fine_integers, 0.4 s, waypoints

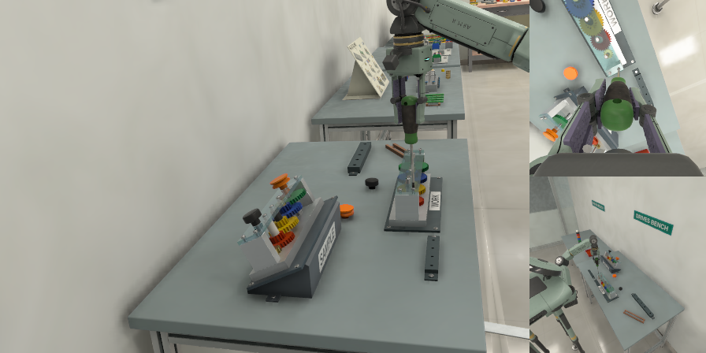R 645 135 273, 0 1 -100, -72 69 1, 33. Base. Camera 915 1337 568, 5 -95 -32, -99 -2 -11
64491,13546,27275,-12298,28895,143,3271,0,0,0

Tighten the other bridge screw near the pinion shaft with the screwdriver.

64146,13817,27071,2101,31371,106,29,-1,-3,-1
